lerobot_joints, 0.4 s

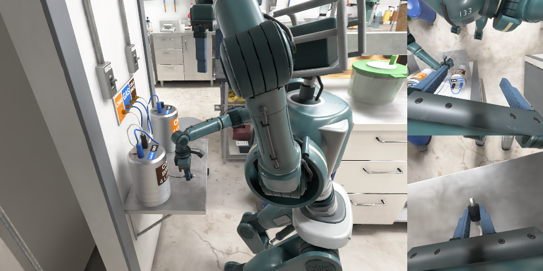R joints 56 21 -73 81 62 -94 35, 458 -92 31, -11 -4 -99, -35 94 0, 20. L joints 169 26 -113 82 -22 115 -122, 260 127 635, 0 0 -100, 0 100 0, 110. Torso joints 323. Base. Camera 55 682 785, 33 -79 -52, -93 -37 -2
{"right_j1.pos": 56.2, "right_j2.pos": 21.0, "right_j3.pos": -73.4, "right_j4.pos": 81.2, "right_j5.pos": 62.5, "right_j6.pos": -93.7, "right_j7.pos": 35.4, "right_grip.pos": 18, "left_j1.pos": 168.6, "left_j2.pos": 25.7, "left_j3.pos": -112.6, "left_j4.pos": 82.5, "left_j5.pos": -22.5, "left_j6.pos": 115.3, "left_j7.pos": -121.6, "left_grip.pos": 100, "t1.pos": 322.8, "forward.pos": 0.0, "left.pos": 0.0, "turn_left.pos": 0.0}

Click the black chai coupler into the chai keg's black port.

{"right_j1.pos": 58.7, "right_j2.pos": 34.0, "right_j3.pos": -66.6, "right_j4.pos": 99.0, "right_j5.pos": 62.8, "right_j6.pos": -93.0, "right_j7.pos": 35.9, "right_grip.pos": 0, "left_j1.pos": 168.6, "left_j2.pos": 25.7, "left_j3.pos": -112.6, "left_j4.pos": 82.5, "left_j5.pos": -22.5, "left_j6.pos": 115.3, "left_j7.pos": -121.6, "left_grip.pos": 100, "t1.pos": 322.9, "forward.pos": 0.0, "left.pos": 0.1, "turn_left.pos": 0.0}
